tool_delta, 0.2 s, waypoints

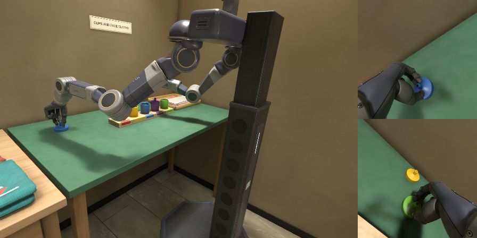R -283 382 1287, 0 100 0, -87 0 50, 22, tips 15 28 125, 24 65 126, 6 66 126, -10 40 66, -22 39 59. L -558 381 916, 0 100 0, 86 0 -50, 21, tips 15 -28 124, 23 -63 125, 6 -65 125, -10 -40 66, -22 -39 60. Base. Camera 417, 2 33 94, 100 -7 0

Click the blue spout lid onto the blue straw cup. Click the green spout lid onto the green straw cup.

R500501499500500500483t500508500i500491500m500490500r500500500l500500500 L499500500500500500486t500494500i500509500m500508500r500500500l500499500 B500501500
